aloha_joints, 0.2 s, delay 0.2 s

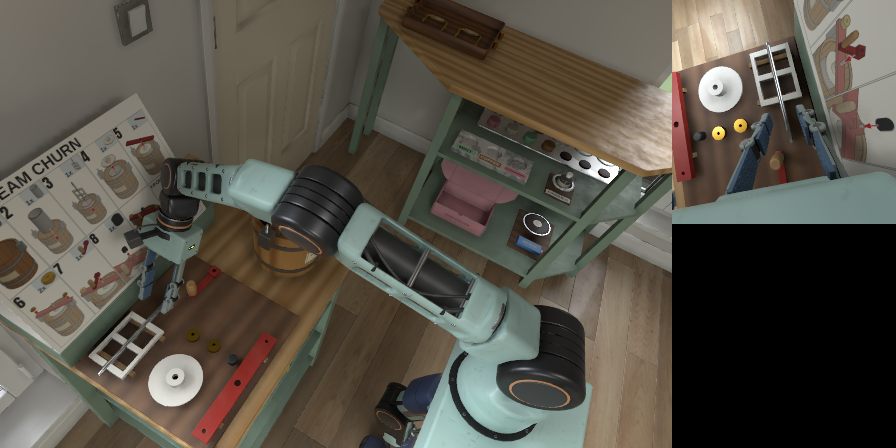R joints -10 67 -23 65 55 64 58, 661 98 873, 0 44 -90, 100 1 1, 44. Torso joints 428. Base. Camera 239 382 1749, 19 -59 -78, -86 -48 16
[-0.172, 1.176, -0.403, 1.130, 0.957, 1.110, 1.008, 0.32, 0.428, 0.000, 0.000, 0.000]

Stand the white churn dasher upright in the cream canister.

[-0.168, 1.240, -0.393, 1.106, 0.982, 1.075, 0.985, 0.20, 0.427, 0.000, 0.000, 0.000]
